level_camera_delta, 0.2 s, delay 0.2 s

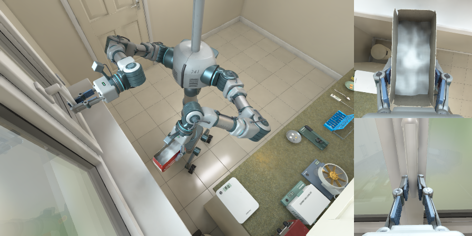R -335 463 323, -80 -1 -60, -60 0 80, 16. L -38 737 267, -38 85 -37, -70 0 72, 64. Base. Camera 2140, -2 86 51, 100 2 0

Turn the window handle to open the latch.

R490498514519500515484 L536520473501490500494 B500500501
